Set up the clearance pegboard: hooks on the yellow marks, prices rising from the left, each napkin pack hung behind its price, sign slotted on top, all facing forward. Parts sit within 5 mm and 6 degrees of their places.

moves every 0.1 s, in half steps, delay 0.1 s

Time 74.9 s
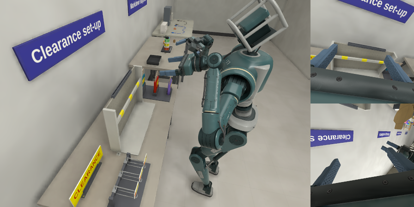C539 R542600497420506440558532425110e603657571 L512594429411528537536491593110e558638363

hold
E490500
E466500
E437500
E418500
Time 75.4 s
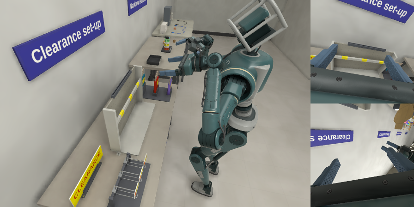C539 R542600497420506440558532425110e603657571 L512594429411528537536491593110e558638363

E420500
E444500
hold
hold
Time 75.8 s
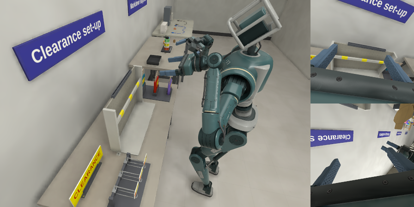C539 R542600497420506440558531425110e603657571 L512594429411528537536491593110e558638363

hold
hold
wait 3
R500492500e500492500 L500492500e500492500
R500476500e500476500 L500476500e500476500
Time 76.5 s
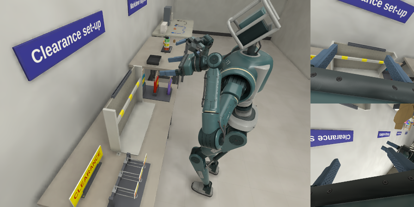C539 R542600497420506440558531425110e603657571 L512594429411528537536491593110e558638363

R500458500e497460499 L500458500e500458500
R500450500e496450500 L500450500e499448498
R500450500e496452500 L500450500e499448498
R500456500e498456501 L500456500e500454500
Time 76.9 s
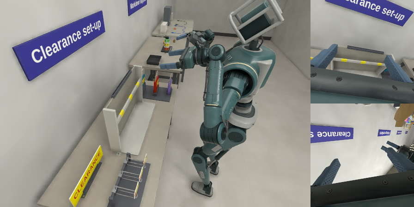C539 R542590497420506440558531425110e602649571 L512585429411528537536491593110e558630363

R500466500e504464500 L500466500e501466502
R500482500e509478500 L500482500e502484503
hold
R500500500 L500500500
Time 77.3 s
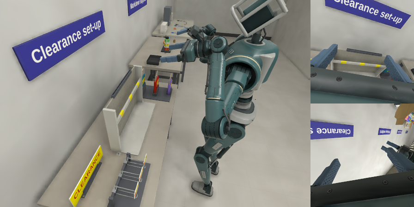C539 R542584497420506440558532425110e603642571 L512579429411528537536491593110e558623363

hold
hold
hold
B501502502
B503507506
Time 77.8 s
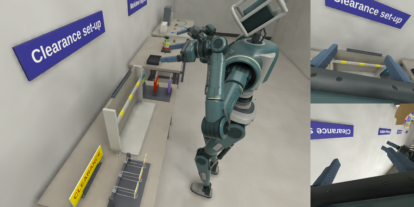C539 R542584497420506440558531425110e603642572 L512579429411528537536491593110e558623363

B505514512
B508521518
B510526523
B511530526
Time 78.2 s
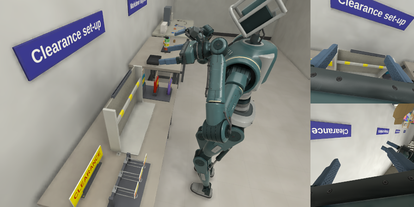C539 R537584490422506438561531427110e596642567 L509578421410528534533491594110e557623357

B512533528
B513535530
B513535530
B512534530
